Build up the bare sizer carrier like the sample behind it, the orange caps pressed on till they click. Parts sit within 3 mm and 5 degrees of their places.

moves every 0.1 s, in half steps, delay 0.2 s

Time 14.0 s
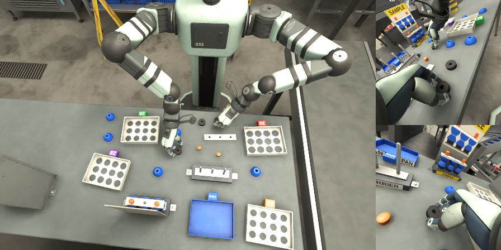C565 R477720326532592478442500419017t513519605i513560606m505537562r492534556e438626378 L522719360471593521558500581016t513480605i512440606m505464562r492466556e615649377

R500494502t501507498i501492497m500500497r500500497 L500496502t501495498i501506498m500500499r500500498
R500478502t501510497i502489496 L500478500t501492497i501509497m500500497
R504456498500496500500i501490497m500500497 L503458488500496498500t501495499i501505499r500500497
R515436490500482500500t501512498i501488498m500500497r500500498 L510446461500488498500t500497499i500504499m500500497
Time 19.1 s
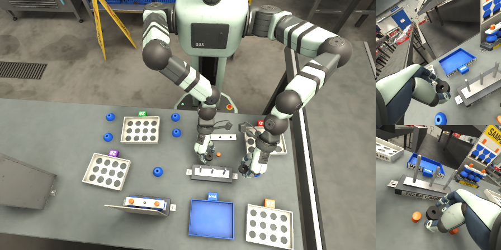C565 R510720319532592477441500419027t513512604i513566605m505537563r492534556e469630373 L538691298464593502501499600016t513481604i512441605m506463556r492465550e603632371

R498502502t500507500i500493500
R498502502t500510500i500490500
Rt500511500i500489500
Rt499511500i500489500
R498498502t499502499i500497499
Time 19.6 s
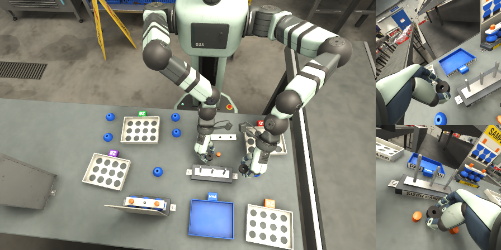C565 R510720319532592477441500419016t513519605i512558606m505537563r492534556e469630373 L538691298464593501501499600016t513481604i512441605m506463556r492465550e603632371

R498484502t500506498i501493498m500500498r500500498
R498466500500496500500t501509497i502491497m500500497
R497444494500484500500t501506498i501495498r500500497
R497432490500472500500t501504499i501496499m500500497
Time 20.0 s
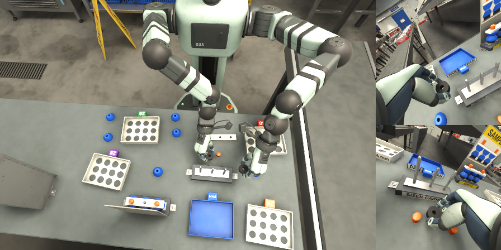C565 R510717318532592477442500419016t513519605i513558606m505537561r492534554e468628374 L538691298464593502501499600016t513481604i512441605m506463556r492465550e602632371

R497436486500466500500t500504499m500500497r500500498
R498448484500464500500r500500498
R498456484500462500500m500500498e447488509
R500456484498462498500
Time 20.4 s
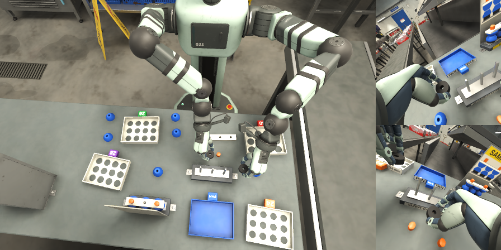C565 R510705316536592485462500408016t513519604i513558605m505537557r492534552e458619377 L538691298464593501501499600016t513481604i512441605m506463556r492465550e603632371

R498456484498462498500r500501499
R498456484500462500500
R500458482500462500500
R500462482500462500500
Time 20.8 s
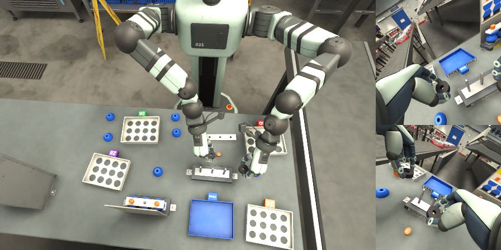C565 R510695312539592497492500400016t513519604i513558605m505537556r492535550e449617380 L538691298464593502501499600016t513481604i512441605m506463556r492465550e603632371

R502470476500462500500
R501480468498462500500
R502494464498462498500
R502504466500462498500
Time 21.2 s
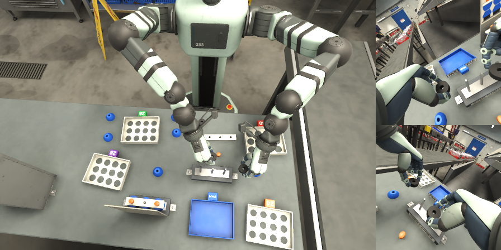C565 R511689306539592507520499402016t513519604i513558605m505537556r492535550e446618379 L538691298464593501501499600016t513481604i512441605m506463556r492465550e603632371

R502516476500462500500
R501522486498466500500
R499518494498476500500t501504500i500496499
R498512500500486500500
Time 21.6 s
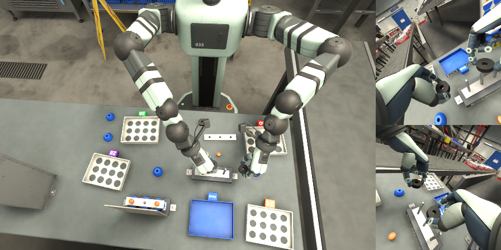C565 R511692301536592516543499410016t513519604i513558605m505537556r492535550e449626375 L538691298464593502501499600016t513481604i512441605m506463556r492465550e603632371

hold
hold
hold
R500504502
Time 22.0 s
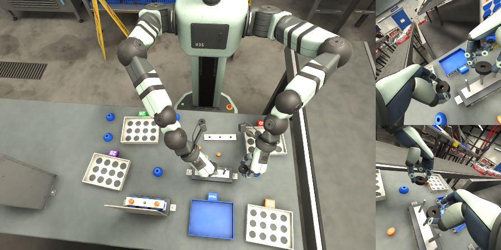C565 R511694301535592518548499413016t513518605i513558605m505537556r492535550e450628374 L538691298464593502501499600016t513481604i512441605m506463556r492465550e603632371

R500516502
R502524504
R500526504
R498532504
R498542502
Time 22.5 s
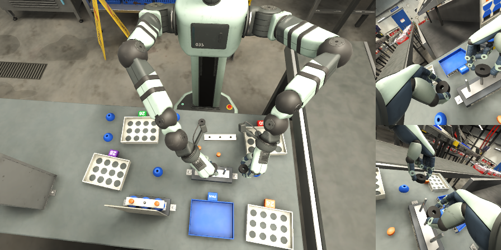C565 R512698300535592518548499412016t513518605i513558605m505537556r492535550e450631373 L538691298464593502501499600016t513481604i512441605m506463556r492465550e603632371

R498550502
R498554502
R498548504
R500534504
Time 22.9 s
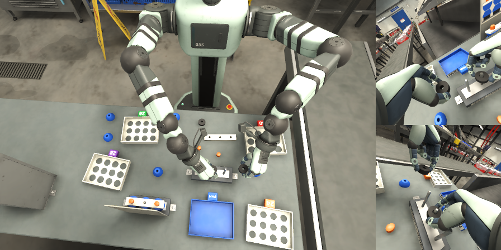C565 R512707300535592518548499412016t513519605i513558605m505537556r492535550e451637371 L538691298464593502501499600016t513481604i512441605m506463556r492465550e603632371

R500518504
R498510504
hold
hold
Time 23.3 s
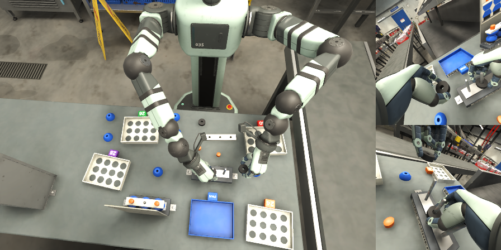C565 R512714300535592518548499412016t513519605i513558605m505537556r492535550e451640371 L538691298464593502501499600016t513481604i512441605m506463556r492465550e603632371

Rt500505499i501494499
Rt500506499i501493499m500501499r500501499
Rt500507498i501492498m500501498r500501498
R500502504t500504499i500496499m500500499r500500499
R500504504t500499500i500501500m500499501r500499501
R498504504
Rt500499500i500501500
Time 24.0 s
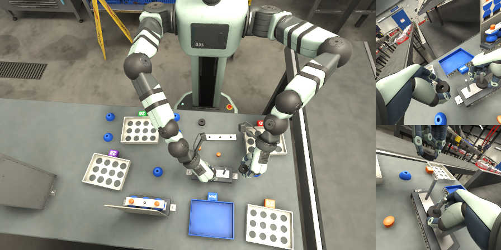C565 R512714300535592518548499412016t513519604i513558605m505537555r492535549e452641371 L538691298464593502501499600016t513481604i512441605m506463556r492465550e603632371

R498504502t500499500i500501500
Rt500498500i500502500
R498492504t500495500i500506500
R498474504t499491500i500510500m500500503r500500503
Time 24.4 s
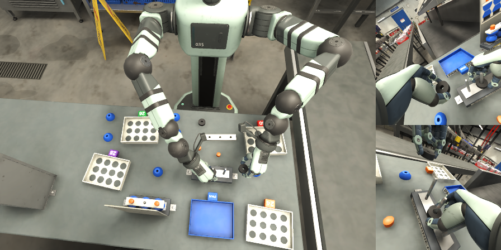C565 R512715300535592518548499412019t514517604i513561605m505536556r492535550e452641371 L538691298464593502501499600016t513481604i512441605m506463556r492465550e603632371

R498444502t499491500i500511500m500500504r500499504
R498412502t500495500i500506500m500500505r500499504
R497402514t500498500i500502500 L492496505
R493412531500504500500 L482494504
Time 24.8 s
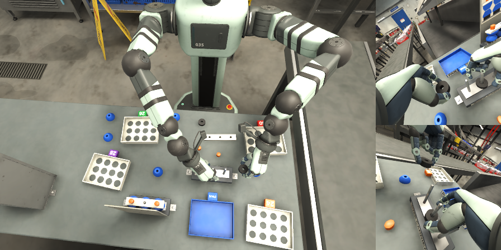C565 R512702301535592518548499412033t513508604i513571605m505536561r492534554e451634372 L538691298464593502501499600016t513481604i512441605m506463556r492465550e603632371

R488450556500510500500i500499500m500500501r500500501 L460488506
R480498580500514502500 L439480508
R476530599500516502500 L433486509500502498500
R476540603500518502500 L446506506
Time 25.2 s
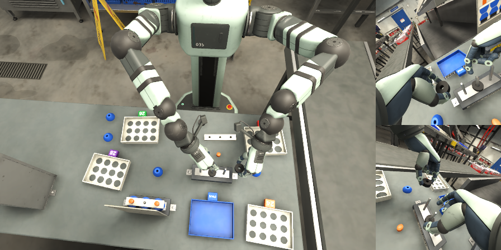C565 R509695314536592515541499409033t513508604i513571605m505536562r492533555e443621379 L529688299464593502501499600016t513481604i512441605m506463556r492465550e597630369

R479542607500518502500 L470518503
R483542606500516502500 L490516503
R483540606500516502500 L500508504
R481540605500516502500 L500502504
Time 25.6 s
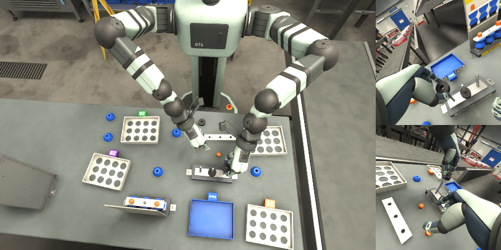C565 R505703333536593511530499405033t513508604i513570605m505536562r492533555e434616385 L523691299465594502502499600016t513481604i512441605m506463556r492465550e592630367

R480538601502516500500
R483536590502514500500
R487526568500512502500
R492516541 L500500502
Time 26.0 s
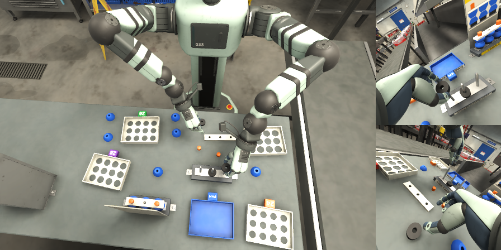C565 R501712355537593507518500402033t513508604i513570605m505536562r492533555e431616386 L523691299465594502502499600016t513481604i512441605m506463556r492465550e592630366

R498506518500502500500
hold
hold
R502502502t500502500i500498500 L500500502
